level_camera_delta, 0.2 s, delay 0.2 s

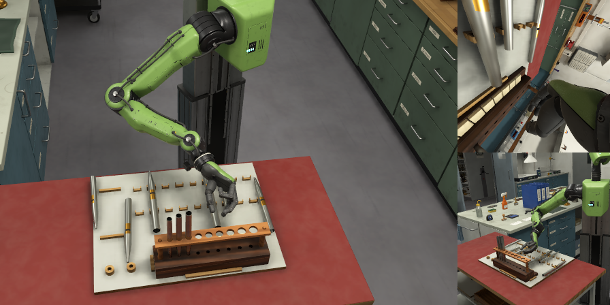R 43 1124 954, -7 25 -96, 98 21 -1, 20, tips 15 29 124, 24 64 126, 6 64 126, -10 40 66. Base. Camera 2167, 4 68 73, 100 -6 0

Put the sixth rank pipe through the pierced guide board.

R499522499500500500499t500500500i500500500r500499500 B500500500
